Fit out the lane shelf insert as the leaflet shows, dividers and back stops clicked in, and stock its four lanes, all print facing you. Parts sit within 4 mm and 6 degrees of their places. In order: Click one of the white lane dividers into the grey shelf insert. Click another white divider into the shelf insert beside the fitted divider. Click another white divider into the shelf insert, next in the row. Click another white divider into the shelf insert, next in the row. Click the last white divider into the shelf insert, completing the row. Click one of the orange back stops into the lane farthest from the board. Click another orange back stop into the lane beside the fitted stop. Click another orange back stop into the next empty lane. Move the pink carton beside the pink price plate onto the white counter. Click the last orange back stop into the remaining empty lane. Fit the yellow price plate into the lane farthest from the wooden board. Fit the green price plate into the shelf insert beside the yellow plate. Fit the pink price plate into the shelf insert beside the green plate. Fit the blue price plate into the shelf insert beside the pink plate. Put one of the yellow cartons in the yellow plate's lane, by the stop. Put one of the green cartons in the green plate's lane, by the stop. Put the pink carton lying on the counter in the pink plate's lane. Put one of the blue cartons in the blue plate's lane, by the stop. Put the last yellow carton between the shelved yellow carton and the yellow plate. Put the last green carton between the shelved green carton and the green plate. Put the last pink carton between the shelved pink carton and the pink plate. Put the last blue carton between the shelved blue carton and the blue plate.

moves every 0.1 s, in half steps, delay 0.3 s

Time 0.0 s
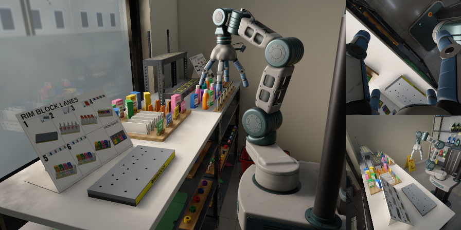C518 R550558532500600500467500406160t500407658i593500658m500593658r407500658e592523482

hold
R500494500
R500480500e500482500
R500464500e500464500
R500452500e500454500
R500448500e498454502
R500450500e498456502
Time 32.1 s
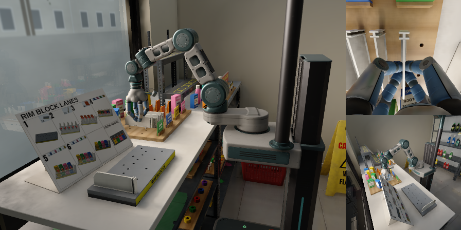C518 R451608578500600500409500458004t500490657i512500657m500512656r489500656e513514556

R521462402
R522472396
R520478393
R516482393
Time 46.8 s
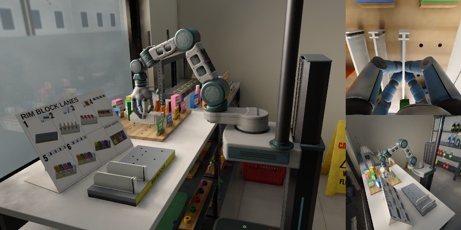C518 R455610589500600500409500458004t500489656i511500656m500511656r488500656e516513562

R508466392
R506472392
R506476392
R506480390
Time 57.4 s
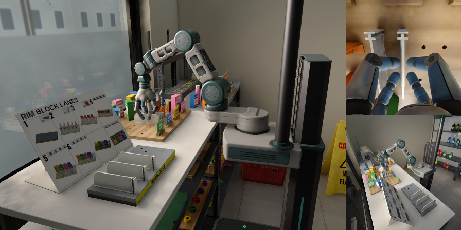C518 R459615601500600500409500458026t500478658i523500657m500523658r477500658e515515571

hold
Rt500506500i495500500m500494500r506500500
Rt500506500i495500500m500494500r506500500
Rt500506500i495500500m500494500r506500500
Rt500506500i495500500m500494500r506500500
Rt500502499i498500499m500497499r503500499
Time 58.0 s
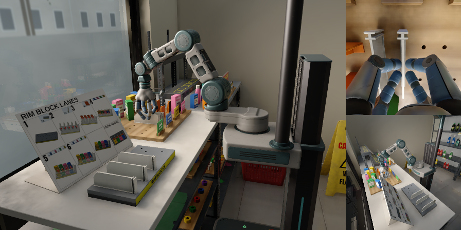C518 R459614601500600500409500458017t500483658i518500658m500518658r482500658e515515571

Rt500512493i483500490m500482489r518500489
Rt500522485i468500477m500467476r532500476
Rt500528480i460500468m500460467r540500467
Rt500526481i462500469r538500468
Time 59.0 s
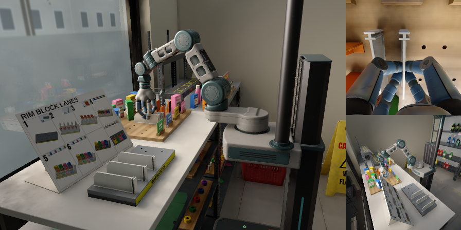C518 R459615601500600500409500458004t500489656i512500656m500512657r489500657e515515571

R500468498
R501454486
R501444472
R503442444
R505448420e528478442
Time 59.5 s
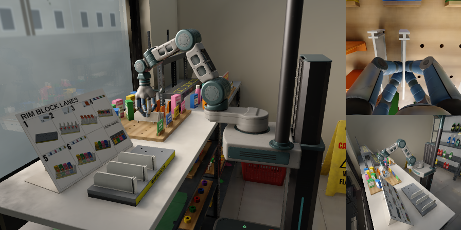C518 R459610601500600500409500458004t500489656i512500656m500512657r489500657e516514570

R507458404
R508466398
R508472398
R508476398
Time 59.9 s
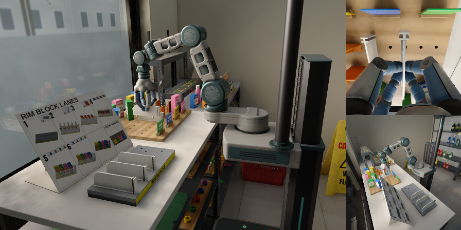C518 R460599587500600500409500458004t500489656i512500656m500512657r489500657e522510561

R508482394
R508486394
R508488394
R508490394
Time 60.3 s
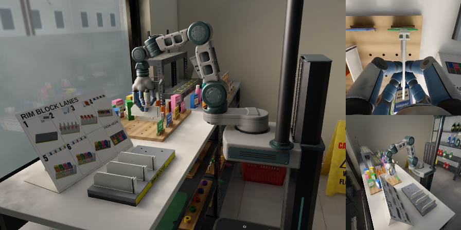C518 R462593566500600500409500458004t500489656i512500656m500512657r489500657e528507549

R510494392
R510498392
R510504394
R508508394
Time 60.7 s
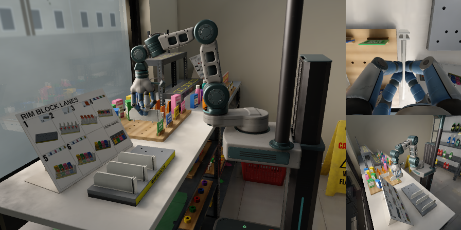C518 R464591543500600500409500458004t500490656i512500656m500512657r489500657e533506540

R508512394
R510516394
R510522396
R509530402
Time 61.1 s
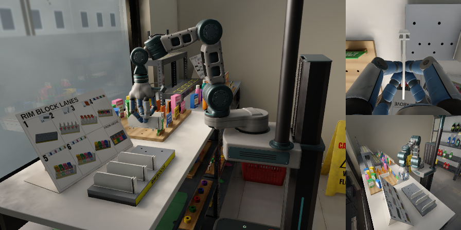C518 R466592520500600500409500458003t500490656i512500656m500512657r489500657e534506531

R507540420
R505548442
R503546468
R501536488
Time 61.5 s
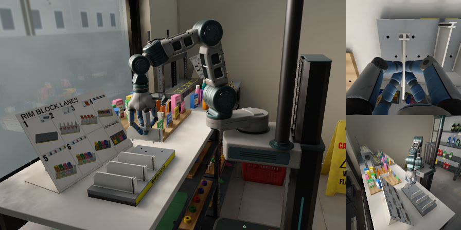C518 R468597499500600500409500458003t500490656i512500656m500512657r489500657e532506522

R502518498
R502506502
R500500502
hold
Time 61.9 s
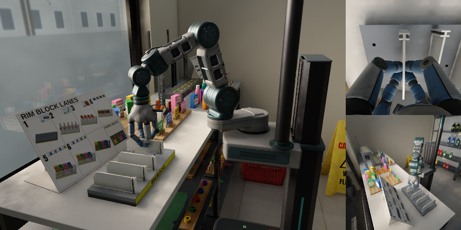C518 R468606492500600500409501458003t500490656i512500656m500512657r489500657e528508517

hold
hold
R502502502498498502500
R502506502t500524483m501462468
R500508502498498502500
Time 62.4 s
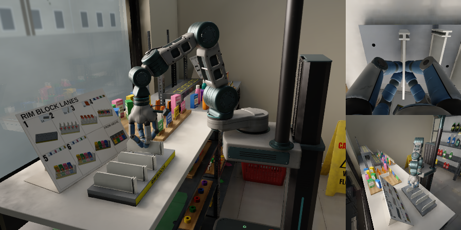C518 R468606493500600500409500458003t500490656i512500656m500512657r489500657e528508517

R500510500
R500510500500500502500
R500510500
R502510500
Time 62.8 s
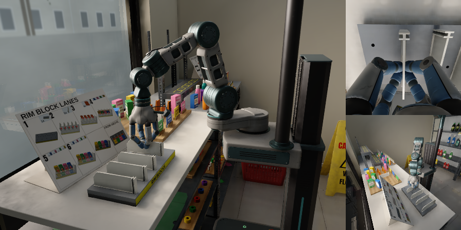C518 R468608493499600499410498457003t500489656i512500656m500512657r489500656e528508517

R502512500
R500510500
R500510500
R500510500
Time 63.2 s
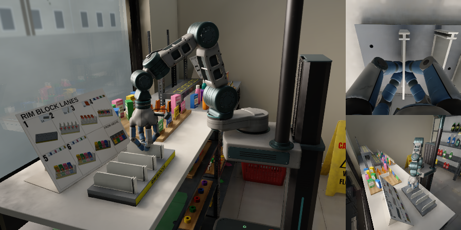C518 R469610493498600499410498457003t500489656i512500656m500512657r489500656e527508517

R500510500
R500510500
R500512500
hold
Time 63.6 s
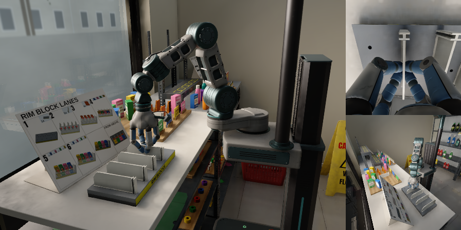C518 R469612493498600499410498457003t500489656i512500656m500512656r489500656e526508516

hold
R500504500
R500498500
R500496500
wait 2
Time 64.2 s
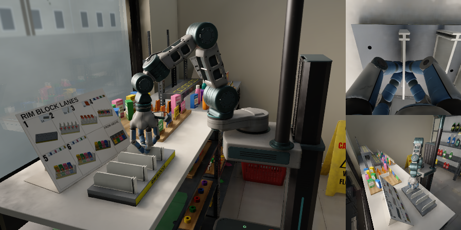C518 R469613493498600499410498457003t500489656i512500656m500512656r489500656e526508516

R500500500
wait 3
Rt500515491i476500484m501475483r525500483
Rt500503499i496500498m500495498r505500498
Rt500498500i502500500m500502500r498500500
Rt500497500i503500500m500503500r497500500
Rt500492500i508500500m500507500r491500500
Rt500490500i510500500m500509500r490500500
Rt500491501i509500501m500508500r490500500
Rt500497501i503500501m500504500r496500500
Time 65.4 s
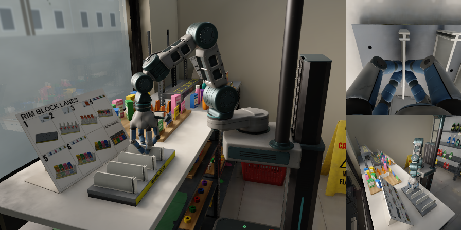C518 R469612493498600499410498457009t500487656i515500656m500514657r487500657e526508516

hold
Ri498500500r501500500
R500492500i499500500m500499500
R500478500
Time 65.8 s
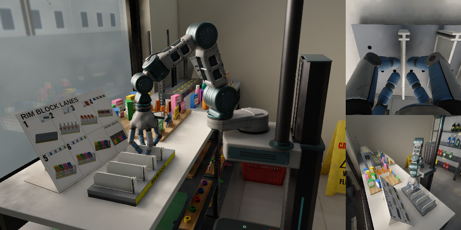C518 R469613493498600499410498457027t500477657i524500657m500523657r477500657e526508516

R500460502
R499444508
R498438522
R495442550
R495450576
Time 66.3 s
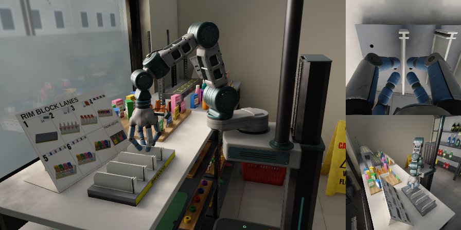C518 R468608493498600499410498457026t500478657i523500657m500522657r477500657e528508517

R493462596500500498500
R492472604
R492478608
R492482610
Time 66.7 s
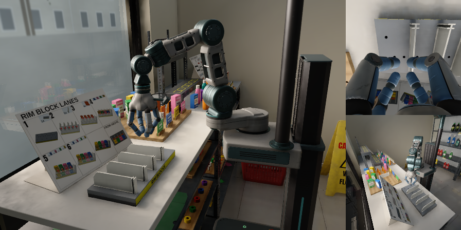C518 R468596503498600499410497457026t500478657i523500657m500522657r477500657e534506524

R492484610
R490488610
R492490610502500498500
R492492610
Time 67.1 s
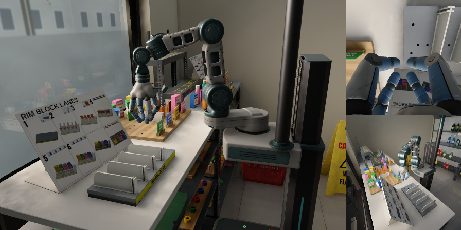C518 R466591525498600498410498456026t500478657i523500657m500522657r477500657e536505533

R492494610
R492496612502502500500
R492500612
R492504610
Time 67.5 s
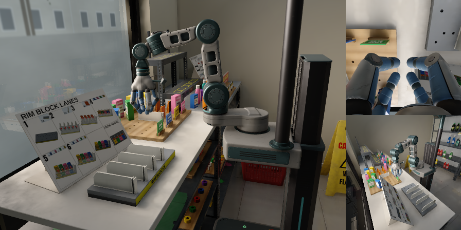C518 R464588549499600499410499456026t500478657i523500657m500522657r477500657e534506542

R492508610
R492512610
R492514610
R492518608
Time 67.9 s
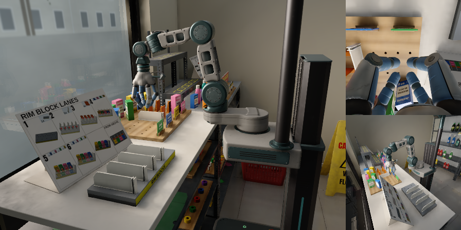C518 R462588569499600499410499457026t500478657i523500657m500522657r477500657e530507552

R490526606502500500500
R491534598
R493546580
R497550556
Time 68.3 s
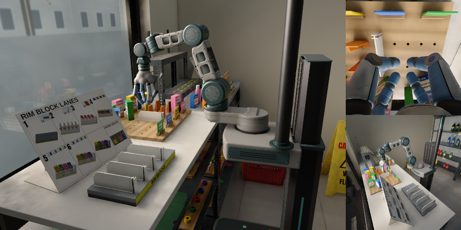C518 R460591596500600499410499457026t500478657i523500657m500522657r477500657e524510565

R497544528
R499532508
R500516500
hold
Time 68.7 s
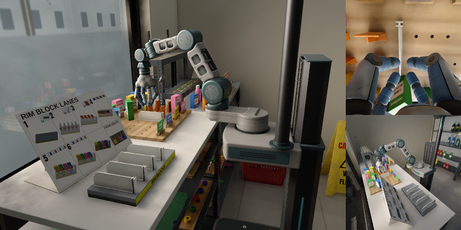C518 R459600613500600499410500457026t500478657i523500657m500522657r477500657e518515576

hold
R500500498
hold
R498510500
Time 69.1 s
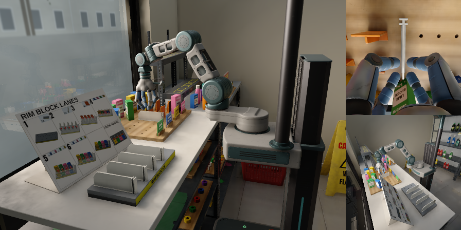C518 R459604614500600500410500457026t500478657i523500657m500522657r477500657e517516577

R496520502
R496532502
R498540500
R500538500500502500500
